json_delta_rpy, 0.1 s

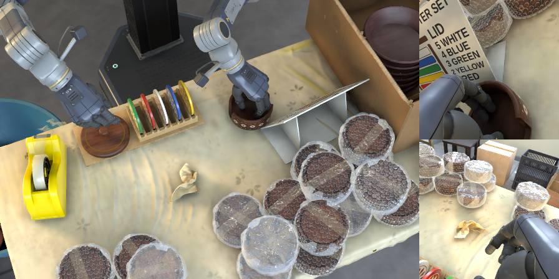R 547 -357 181, -2 46 -89, 100 4 0, 19, tips 15 23 125, 15 71 126, 6 43 75, -10 41 66, -21 39 59. L 597 -23 23, -1 0 -100, -84 -54 1, 25, tips 15 -29 124, 21 -72 126, 4 -65 125, -8 -28 90, -20 -35 100. Camera 1364 -508 1408, -46 22 -86, 46 89 -2

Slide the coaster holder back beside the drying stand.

{"left": {"ring": {"ring_x": -0.6, "ring_y": 0.0, "ring_z": -3.8}, "little": {"little_x": 1.3, "little_y": 0.9, "little_z": -1.2}}}
